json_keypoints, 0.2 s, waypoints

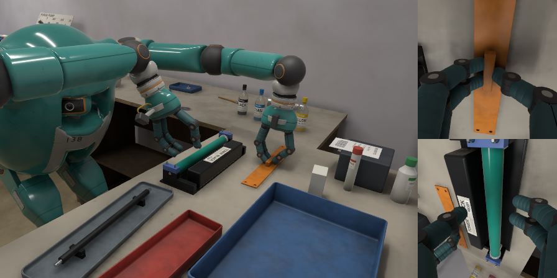R 520 -10 73, 45 24 -86, -89 1 -46, 52, tips 0 -33 145, 12 37 147, -12 34 147. L 680 159 22, -6 0 -100, 100 0 -6, 5, tips 0 13 144, 12 -9 146, -12 -9 147. Camera 910 -567 379, -47 79 -39, 85 52 5
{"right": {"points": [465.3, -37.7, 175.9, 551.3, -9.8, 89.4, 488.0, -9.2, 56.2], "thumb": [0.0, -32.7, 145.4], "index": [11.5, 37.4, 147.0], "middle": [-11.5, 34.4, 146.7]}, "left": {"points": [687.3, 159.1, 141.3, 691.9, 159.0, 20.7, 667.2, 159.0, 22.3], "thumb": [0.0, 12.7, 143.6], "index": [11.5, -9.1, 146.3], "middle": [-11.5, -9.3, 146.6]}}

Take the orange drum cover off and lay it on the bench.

{"right": {"points": [465.7, -37.7, 175.8, 551.9, -9.8, 89.2, 487.7, -9.1, 55.7], "thumb": [0.0, -35.2, 145.4], "index": [11.5, 33.7, 146.6], "middle": [-11.5, 34.6, 146.6]}, "left": {"points": [686.9, 158.2, 139.2, 689.5, 158.0, 18.8, 669.5, 158.0, 20.1], "thumb": [0.0, -21.4, 121.6], "index": [11.5, 21.7, 127.5], "middle": [-11.5, 24.1, 125.8]}}
